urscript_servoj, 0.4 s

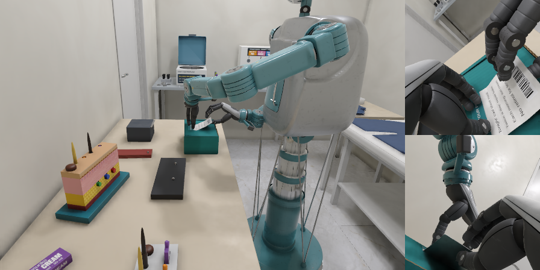R joints -6 14 -54 104 -103 -59 105, 386 -51 926, 88 3 -48, 48 -10 87, 15, tips 15 31 124, 21 61 125, 5 61 125. L joints 71 16 -90 81 79 -44 -16, 463 -47 900, 0 0 -100, -21 98 0, 26, tips 15 -26 124, 21 -67 125, 4 -67 125. Torso joints 369. Base. Camera 451 1059 1293, -3 -93 -37, -100 2 3
servoj([-0.1085, 0.2403, -0.9488, 1.8138, -1.7942, -1.0237, 1.8393]) # right
rq_move(214) # right
set_thumb([0.015, 0.031, 0.124]) # right
set_index([0.021, 0.061, 0.125]) # right
set_middle([0.005, 0.061, 0.125]) # right
servoj([1.2478, 0.2880, -1.5715, 1.4153, 1.3755, -0.7677, -0.2869]) # left
rq_move(187) # left
set_thumb([0.015, -0.026, 0.124]) # left
set_index([0.021, -0.067, 0.125]) # left
set_middle([0.004, -0.067, 0.125]) # left
set_torso([0.369])
set_base([0.000, 0.000, 0.0000])

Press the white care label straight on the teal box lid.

servoj([-0.1037, 0.2162, -0.9040, 1.8357, -1.6788, -0.9608, 1.7444]) # right
servoj([1.2426, 0.2862, -1.5749, 1.4087, 1.3752, -0.7663, -0.2913]) # left
rq_move(186) # left
set_thumb([0.014, -0.026, 0.124]) # left
set_index([0.021, -0.068, 0.126]) # left
set_base([0.000, 0.000, -0.0002])
